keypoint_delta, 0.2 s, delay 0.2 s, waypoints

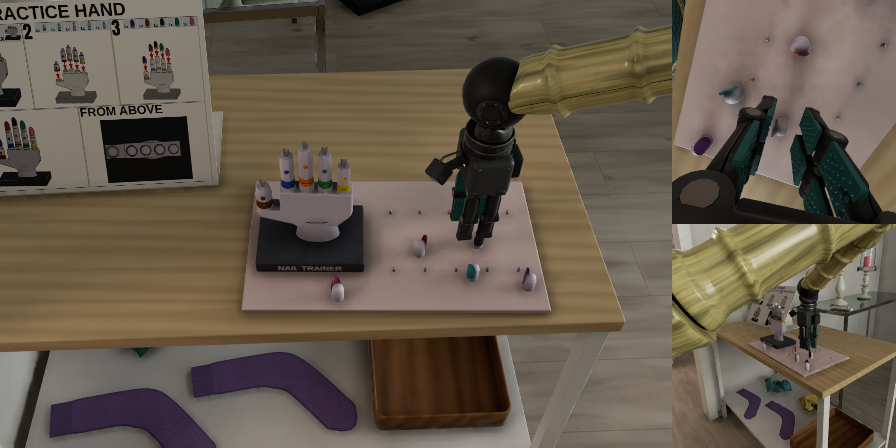R 194 797 724, -1 100 0, -13 -1 99, 27. Camera 869, 0 74 67, 100 1 0

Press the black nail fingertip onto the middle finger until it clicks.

R499517500500499501501499501
